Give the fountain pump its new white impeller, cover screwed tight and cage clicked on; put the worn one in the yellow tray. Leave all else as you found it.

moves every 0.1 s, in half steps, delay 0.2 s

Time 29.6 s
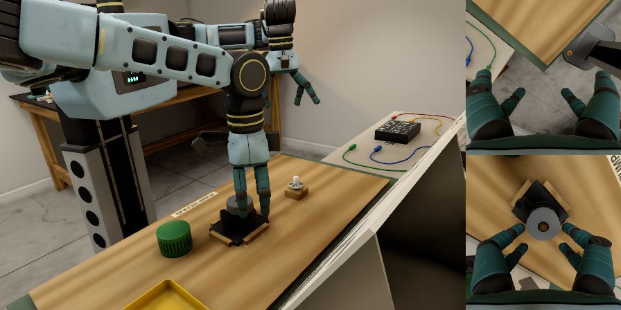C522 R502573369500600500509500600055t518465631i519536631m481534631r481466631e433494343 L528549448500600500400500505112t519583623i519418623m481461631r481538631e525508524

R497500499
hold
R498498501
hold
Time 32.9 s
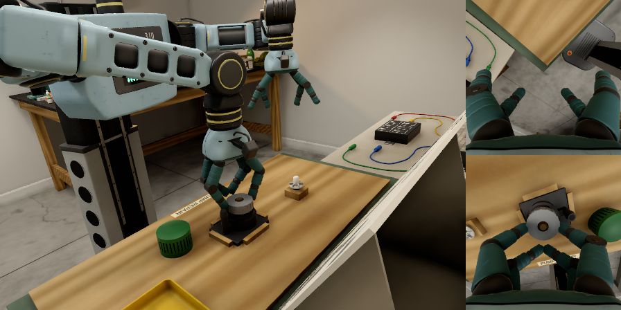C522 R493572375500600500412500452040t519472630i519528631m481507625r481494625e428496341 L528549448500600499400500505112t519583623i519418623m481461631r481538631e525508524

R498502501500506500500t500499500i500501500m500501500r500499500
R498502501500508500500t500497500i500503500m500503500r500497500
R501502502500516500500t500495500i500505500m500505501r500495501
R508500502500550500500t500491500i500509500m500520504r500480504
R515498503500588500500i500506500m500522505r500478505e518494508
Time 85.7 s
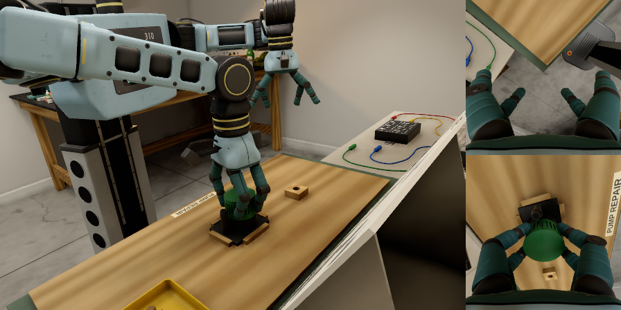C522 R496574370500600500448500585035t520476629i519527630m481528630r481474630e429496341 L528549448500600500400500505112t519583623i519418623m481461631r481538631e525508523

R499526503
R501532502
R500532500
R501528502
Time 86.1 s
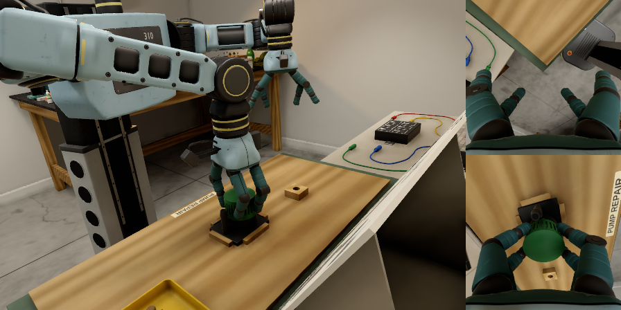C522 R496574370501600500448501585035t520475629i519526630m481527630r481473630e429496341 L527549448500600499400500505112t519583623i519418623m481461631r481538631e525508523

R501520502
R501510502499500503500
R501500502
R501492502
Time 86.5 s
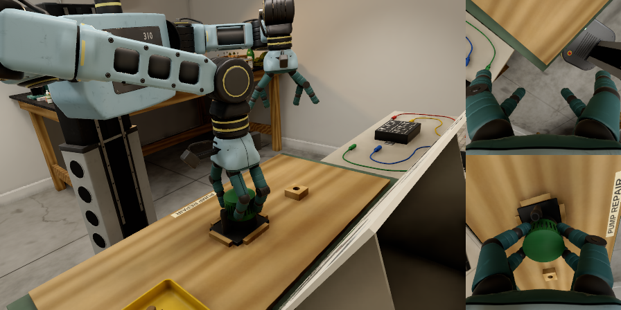C522 R496574370501600500448500585035t520475629i519526630m481527630r481473630e429497341 L527549448500600499400500505112t519583623i519418623m481461631r481538631e525509523

R501490502
hold
hold
hold
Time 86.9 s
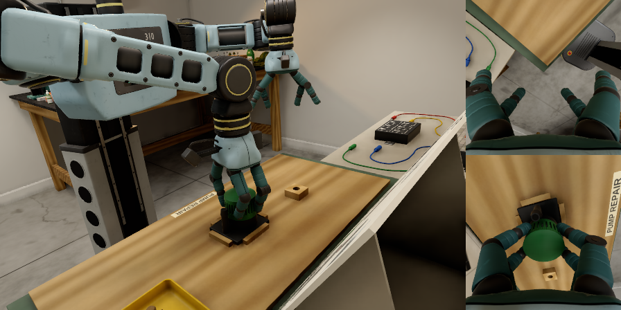C522 R496574370500600500448500585035t520475629i519526630m481527630r481473630e429496341 L528549448500600500400500505112t519583623i519418623m481461631r481538631e525509523

R498498501
R498504501
R498506501
hold
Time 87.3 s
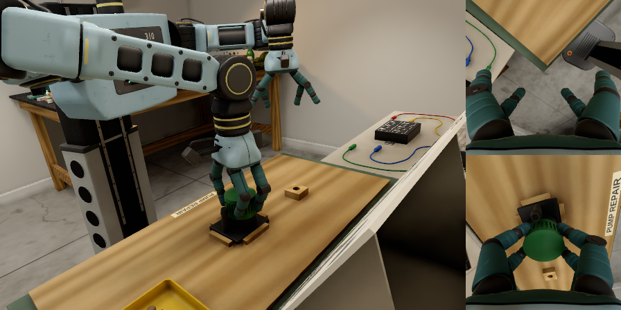C522 R496574370500600500448500585035t520475629i519526630m481527630r481473630e429496341 L528549448500600500400500505112t519583623i519418623m481461631r481538631e525508524

hold
R501502502500498500500t499518494i500471489m500471489r500529489
R501502502500496500500t500500499i500499500m500500501r500499500
R501502502500494500500t500498500i500502500m500502500r500498500
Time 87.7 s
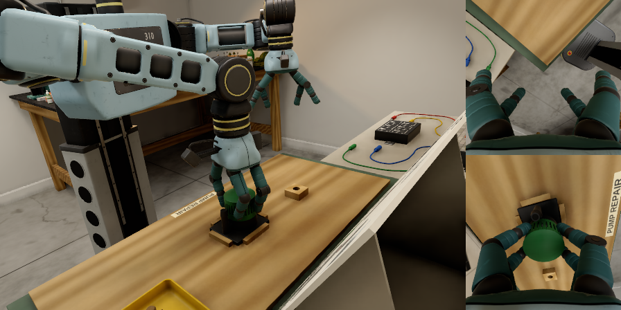C522 R496574370500600500448500585035t520475629i519526630m481527630r481473630e429496341 L528549448500600500400500505112t519583623i519418623m481461631r481538631e525508524

R499498503498492501500t500496500i500504500m500504500r500496500
R499476503t500490501i500510500m500510500r500490500
R499448503t499483501i500516500m500516500r500484500
R494420506t499486501i500513500m500512500r500488500
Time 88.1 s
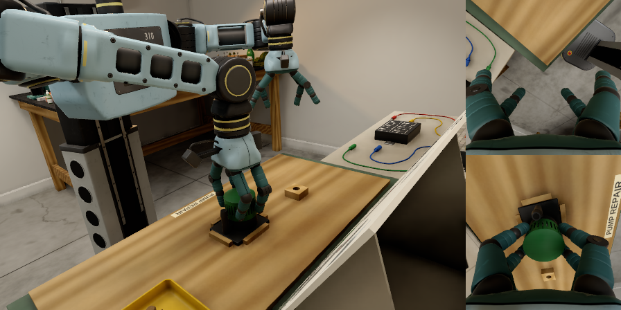C522 R496574370500600500445500583043t520471629i519531631m481531631r481469631e429497341 L528549448500600500400500505112t519583623i519418623m481461631r481538631e525508523

R485404510t499493501i500507500m500506500r500494500
R469396526i500501500m500501500
R457398537e470456500
R452412542
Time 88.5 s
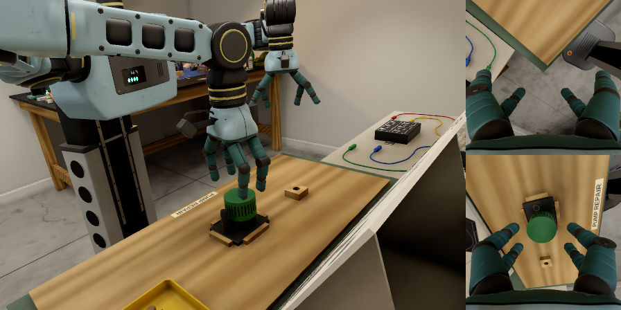C522 R495562371500600500444500583071t519457630i519543631m481543631r481457631e427492341 L528549448500600500400500505112t519583623i519418623m481461631r481538631e525508524

R458430536
R472458524
hold
R496494505
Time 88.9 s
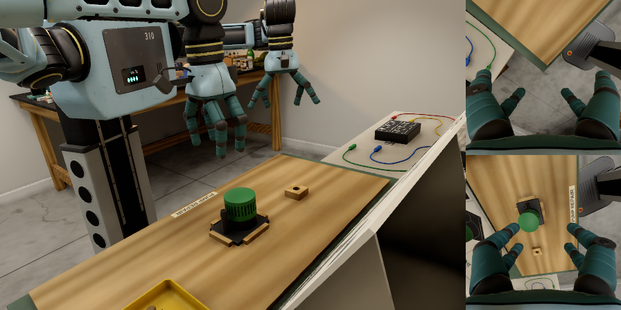C522 R488545378501600499444501583070t519457631i519543631m481543631r481457631e421486341 L528549448500600500400500505112t519583623i519418623m481461631r481538631e525508524

hold
hold
hold
hold
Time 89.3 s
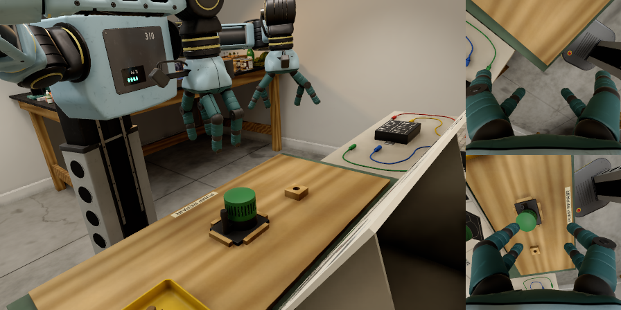C522 R487544379500600500444500583070t519457631i519543631m481543631r481457631e421485341 L528549448500600500400500505112t519583623i519418623m481461631r481538631e525508523

hold
hold
hold
hold
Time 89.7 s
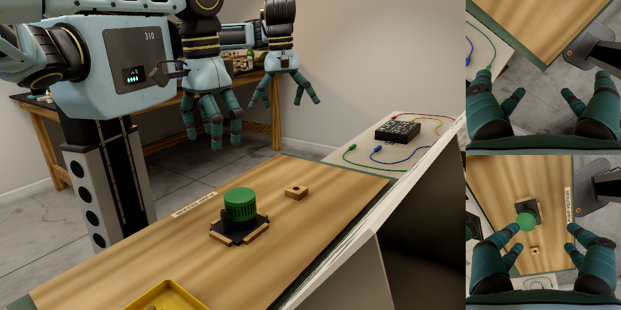C522 R487544379500600500444500583070t519457631i519543631m481543631r481457631e421485341 L528549448500600500400500505112t519583623i519418623m481461631r481538631e525508524

hold
hold
hold
hold
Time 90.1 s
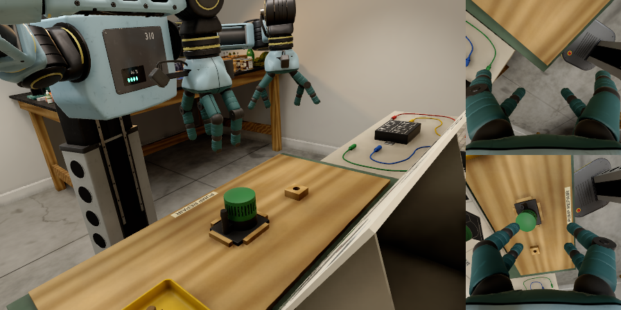C522 R487544379500600500444500583070t519457631i519543631m481543631r481457631e421485341 L528549448500600500400500505112t519583623i519418623m481461631r481538631e525508524

done
